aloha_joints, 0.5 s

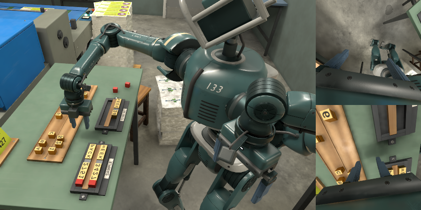R joints 95 63 -108 105 -91 77 -15, 438 -321 946, 0 -1 -100, -83 56 0, 44. L joints 17 119 22 138 -42 92 -129, 223 273 1193, 0 0 -100, 0 -100 0, 110. Torso joints 444. Base. Camera 548 459 1639, -41 -67 -62, -87 50 4
[0.294, 2.083, 0.377, 2.415, -0.735, 1.602, -2.259, 1.00, 1.655, 1.102, -1.885, 1.829, -1.597, 1.338, -0.257, 0.40, 0.444, 0.000, 0.000, 0.000]

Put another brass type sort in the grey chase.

[0.294, 2.085, 0.379, 2.413, -0.732, 1.603, -2.260, 1.00, 1.609, 0.790, -1.864, 1.385, -1.497, 1.320, -0.399, 0.40, 0.443, 0.000, 0.000, 0.000]
